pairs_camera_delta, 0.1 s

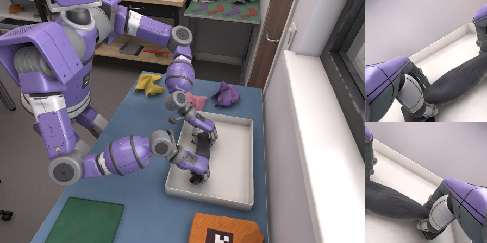R 68 198 859, 18 68 71, 95 6 -30, 13, tips 15 23 126, 20 52 126, 3 50 127, -13 48 122. L 97 91 970, 13 81 57, -96 -3 26, 38, tips 17 -11 125, 21 -65 126, 4 -63 127, -12 -61 121. Base. Camera 762, 3 -72 -69

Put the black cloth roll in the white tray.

R: position x=-2 y=+0 z=+2 rotation rx=+0.2 ry=-1.8 rz=+1.1 grip=-13 thumb thumb_x=+1 thumb_y=+28 thumb_z=-8 index index_x=+0 index_y=-15 index_z=-6 middle middle_x=+2 middle_y=-9 middle_z=-4 ring ring_x=+0 ring_y=-1 ring_z=-1 | L: position x=-2 y=+0 z=+3 rotation rx=+0.6 ry=-1.3 rz=+1.4 grip=-15 thumb thumb_x=+0 thumb_y=-25 thumb_z=-4 index index_x=-1 index_y=+11 index_z=-3 middle middle_x=+1 middle_y=+10 middle_z=-4 ring ring_x=+0 ring_y=+1 ring_z=+0 | base forward=+0 left=+0 turn_left=+0.0
